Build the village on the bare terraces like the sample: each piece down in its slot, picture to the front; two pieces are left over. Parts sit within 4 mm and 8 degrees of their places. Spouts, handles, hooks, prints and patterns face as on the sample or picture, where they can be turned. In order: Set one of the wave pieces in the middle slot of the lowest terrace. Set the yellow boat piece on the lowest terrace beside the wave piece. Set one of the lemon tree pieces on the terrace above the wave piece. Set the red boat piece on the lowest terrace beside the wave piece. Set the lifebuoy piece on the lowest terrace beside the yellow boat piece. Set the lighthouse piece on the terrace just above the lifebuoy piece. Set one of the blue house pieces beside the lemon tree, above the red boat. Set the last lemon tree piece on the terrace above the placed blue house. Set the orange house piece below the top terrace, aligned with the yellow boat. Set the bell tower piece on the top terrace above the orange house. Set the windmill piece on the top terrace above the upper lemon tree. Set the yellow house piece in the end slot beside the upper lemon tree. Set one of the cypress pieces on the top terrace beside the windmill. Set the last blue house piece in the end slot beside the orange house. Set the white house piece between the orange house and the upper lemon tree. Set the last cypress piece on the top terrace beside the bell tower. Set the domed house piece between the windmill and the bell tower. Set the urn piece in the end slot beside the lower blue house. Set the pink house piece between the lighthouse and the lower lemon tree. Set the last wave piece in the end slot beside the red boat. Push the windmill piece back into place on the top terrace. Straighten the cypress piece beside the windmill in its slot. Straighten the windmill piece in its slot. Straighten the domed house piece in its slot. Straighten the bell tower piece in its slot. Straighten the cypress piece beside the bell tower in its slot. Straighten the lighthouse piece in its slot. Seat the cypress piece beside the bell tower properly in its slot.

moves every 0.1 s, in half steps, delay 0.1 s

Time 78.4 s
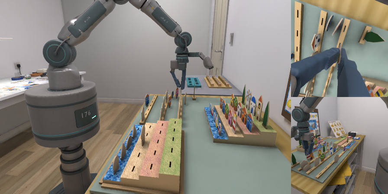C517 R547562490499600500598501480002e471442483

R463456412
R458468397
R454480391
R454488389
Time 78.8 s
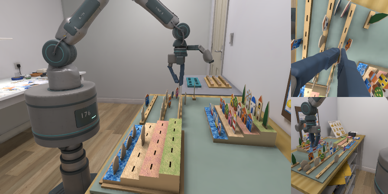C517 R541554474500600500598500480002e464434475

R454490389
R456492389
R456490389
R454492389
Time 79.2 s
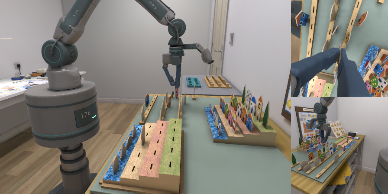C517 R533552452499600501598501480002e458430465

R454490391
R454490391
R454490391
R456490389
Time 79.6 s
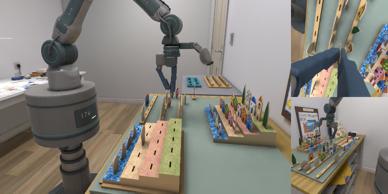C517 R524551429499600501598501480002e454429455

R456490389
R454492391
R454492391
R456490391
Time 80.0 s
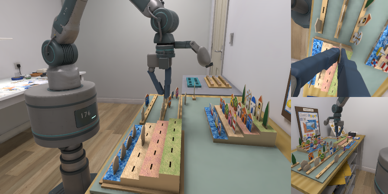C517 R516549407499600501598501480002e449429445

R456490391
R457490393
R455492393
R456490391
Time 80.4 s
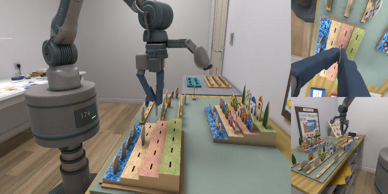C517 R507548384499600501598501480002e446432435

R454492391
R457494393
R458506397
R458524400
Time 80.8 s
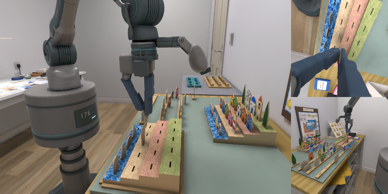C517 R498547362500600501598501480002e443437423

R464544418
R476560444
R488560472496500501500
R496548493
